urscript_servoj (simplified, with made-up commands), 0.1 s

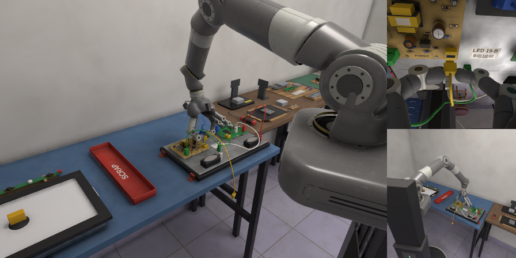R joints 22 68 -23 76 1 68 50, 501 -354 887, -29 10 -95, -44 -90 4, 13, tips 0 -21 157, 30 126 155, 0 15 159, -30 126 156. Torso joints 917. Base. Camera 145 576 1447, 36 -81 -46, -91 -42 3
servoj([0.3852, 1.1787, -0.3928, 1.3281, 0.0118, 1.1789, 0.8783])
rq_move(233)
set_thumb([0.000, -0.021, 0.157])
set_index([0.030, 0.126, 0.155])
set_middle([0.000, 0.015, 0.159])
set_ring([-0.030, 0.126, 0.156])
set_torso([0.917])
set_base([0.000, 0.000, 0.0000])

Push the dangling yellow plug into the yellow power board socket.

servoj([0.3871, 1.1842, -0.3928, 1.3206, 0.0128, 1.1819, 0.8807])
rq_move(255)
set_thumb([0.000, -0.002, 0.145])
set_index([0.030, 0.125, 0.156])
set_middle([0.000, -0.015, 0.138])
set_base([0.000, 0.000, -0.0001])
